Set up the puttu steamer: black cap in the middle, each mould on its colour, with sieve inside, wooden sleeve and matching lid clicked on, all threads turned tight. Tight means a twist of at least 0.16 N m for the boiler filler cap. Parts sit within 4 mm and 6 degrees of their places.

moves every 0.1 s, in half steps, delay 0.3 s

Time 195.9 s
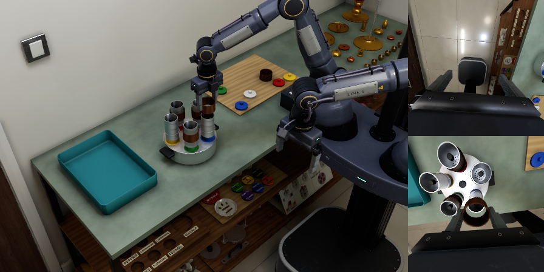C542 R496748571500600500579500562058e563648572 L559725475500600500433500575110e636648475

R504524502
R503528500
R503540500
R503554500
R503556500
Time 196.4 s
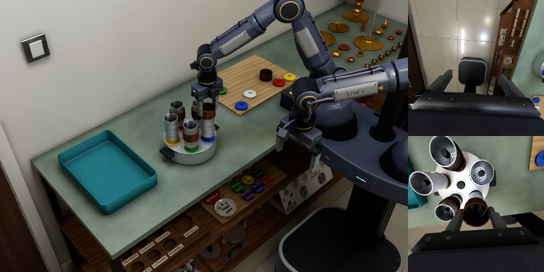C542 R496756571500600500579500562058e560650571 L559725475500600500433500575110e635648475

R503546500
R503530500
R504514499
hold
hold
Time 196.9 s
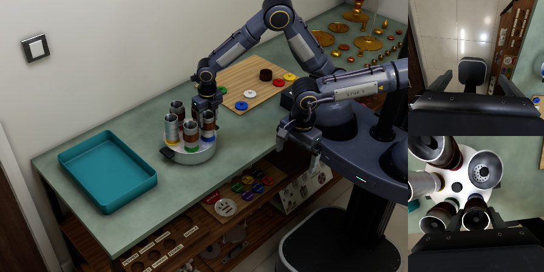C542 R496769571500600500579500562058e552655567 L559725475500600500433500575110e636648475

R503498500500498500511
hold
R503498500500500500500
hold
hold
hold
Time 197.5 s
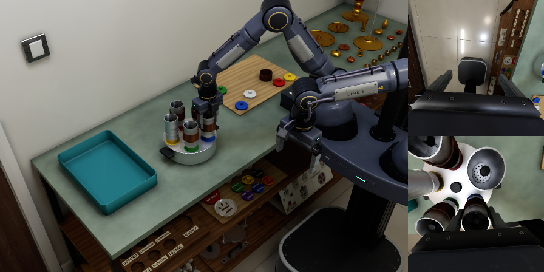C542 R496770571500600500578500562058e551656567 L559725475500600500433500575110e636648475

hold
hold
R503470500
R503440500
R504416504
R512410516
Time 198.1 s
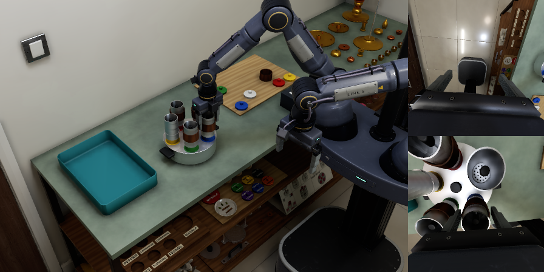C542 R496770571500600500578500562069e551656567 L559725475500600500433500575110e636648475

R528440544
R544478574
R552504590
R554514594
R552518590
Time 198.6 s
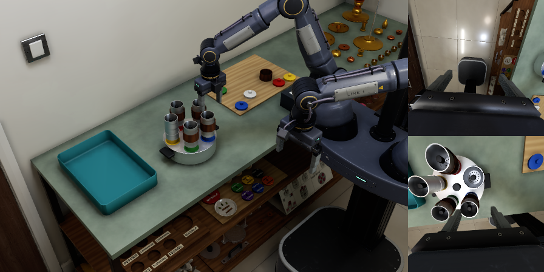C542 R500752578500600500578500562069e563648574 L559725475500600500433500575110e636648475

R554520588
R554524588
R552526590500500500503
R550526587
R551526588
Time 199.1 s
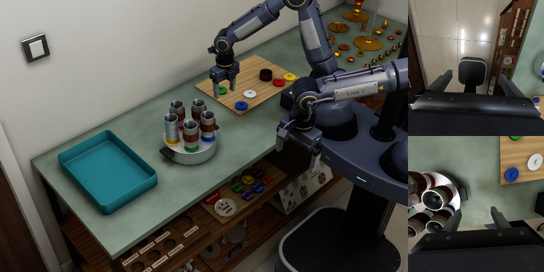C542 R514757603500600500578500562069e570646584 L559725475500600500433500575110e635648475

R551526585
R553528587
R553526587
R551526588
R551526588
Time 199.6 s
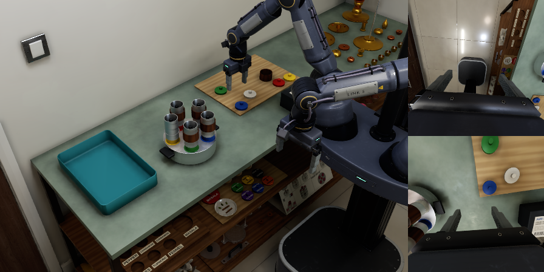C542 R527765627500600499579500562072e566649588 L559725475500600500433500575110e635648475

R551526585
R553526587
R551526588
R552528590
R553526587
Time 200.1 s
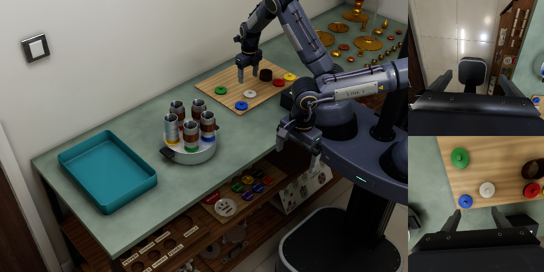C542 R541772651500600499578500562072e558656598 L559725475500600500433500575110e635648475

R553526587
R550526587
R553526587
R550526584
R545522575
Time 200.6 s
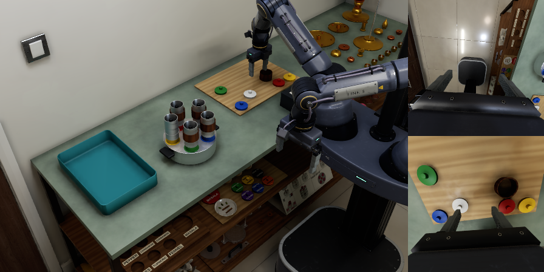C542 R554780675500600499578500562072e554669614 L559725475500600500433500575110e635648475

R535518557
R521508530
R508502509
hold
hold
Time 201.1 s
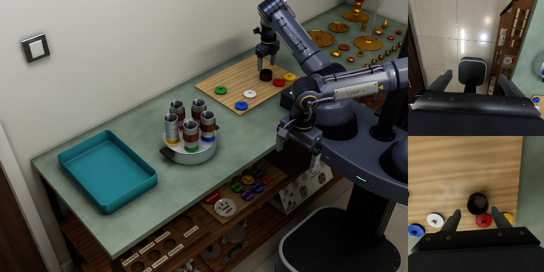C542 R566787694500600499578500562072e558683630 L559725475500600500433500575110e635648475

hold
hold
R503524500
R503548497
R503552497
R501540499
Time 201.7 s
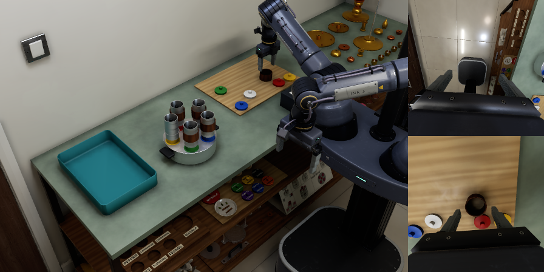C542 R566787695500600500578500562072e558684630 L559725475500600500433500575110e635648475

R501522499
hold
hold
hold
hold
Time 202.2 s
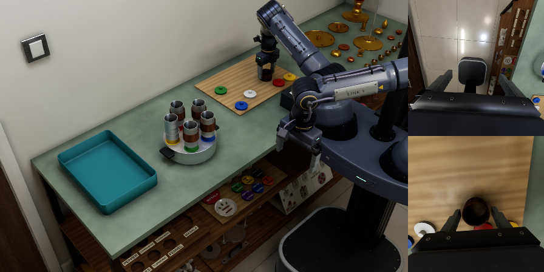C542 R566798695500600500578500562072e557690634 L559725475500600500433500575110e635648475

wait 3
R501500499500500500460
R501500499500500500460
R501498499501500501460
hold
R503498500500500500460
R503500500500500500490
R501482499500500500490
R501454499500500500490
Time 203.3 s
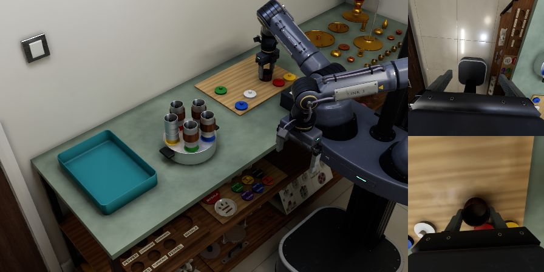C542 R566798694500600500578500562059e558690634 L559725475500600500433500575110e635648475

R494430490e493460471
R482416473
R463424452
R449446433
R438462421
